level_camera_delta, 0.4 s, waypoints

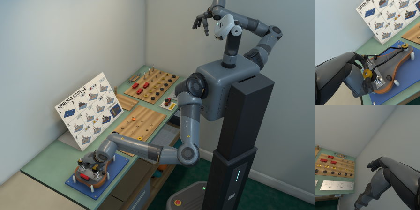R 299 787 1777, 0 100 0, -54 0 84, 96, tips 17 -13 122, 29 106 123, 6 107 125, -18 107 121. L -269 1157 964, 1 100 0, 87 -1 -50, 9, tips 18 -28 107, 25 -63 108, 6 -44 65, -13 -41 58. Base. Camera 1287, 2 62 79, 100 -3 0

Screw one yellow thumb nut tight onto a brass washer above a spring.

R500500500 L499499502501559500491t501483493i499516491m500499499r500499499 B500500500
